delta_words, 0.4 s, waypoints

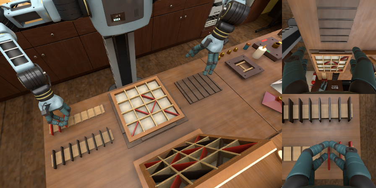R -360 565 236, 16 92 -36, -91 0 -41, 0, tips 19 -6 131, 19 6 131, -19 8 131, -19 -10 131. L 270 450 476, -27 95 -12, 42 0 -91, 112, tips 19 66 131, 19 -66 131, -19 -66 131, -19 66 131. Base. Camera 622, -1 83 56, 100 1 0

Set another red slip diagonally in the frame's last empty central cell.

R right 82 up 22 away 26 tipnear 1 cw 11t500501499i500497498m500496498r500504498 L right 0t500500500i500500500m500500500r500500500 B500500500
